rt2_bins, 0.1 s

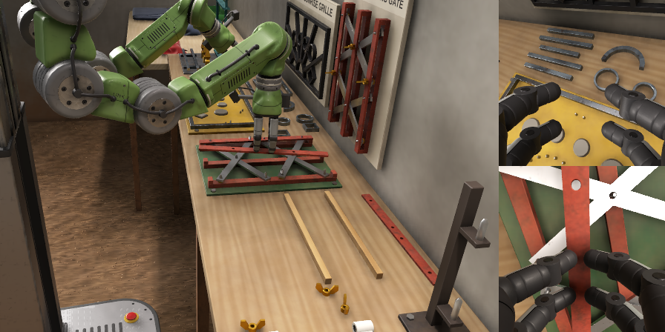R 493 -67 933, -1 -1 -100, 29 96 -1, 5, tips 19 -11 145, 18 10 145, -18 10 146, -18 -13 146. L 532 361 1040, 62 45 -64, 32 -89 -31, 36, tips 18 26 147, 18 -26 147, -18 -26 147, -18 26 146. Base. Camera 131 -1098 1447, 27 84 -46, 96 -28 5

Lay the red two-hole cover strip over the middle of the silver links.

0 132 137 125 128 128 138 255 128 129 128 128 127 127 128 127 127 128 129 127 128 128 128 128 128 128 182 128 128 128 128 128 128 128 128 128 128 128 128 128 128 128
